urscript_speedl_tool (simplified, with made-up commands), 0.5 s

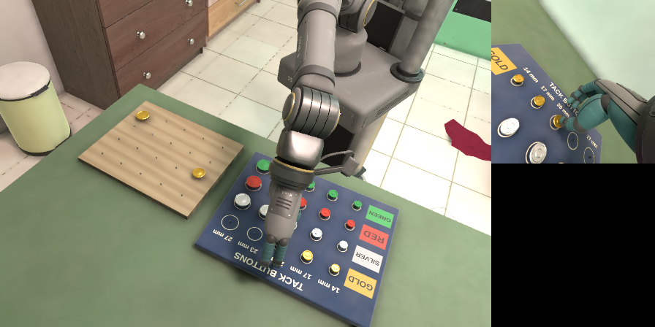R 85 517 276, -1 100 -4, -37 -4 -93, 27, tips 12 20 104, 20 60 105, 5 60 105. Base. Camera 553, 6 75 65, 100 -7 0

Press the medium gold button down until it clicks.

speedl(in_tool([-0.001, 0.000, 0.005, 0.00, 0.00, 0.00]), a=5)
rq_move(163)
set_thumb([0.000, 0.000, 0.000])
set_index([0.000, 0.000, 0.000])
set_middle([0.000, 0.000, 0.000])
set_base([0.000, 0.000, 0.000])
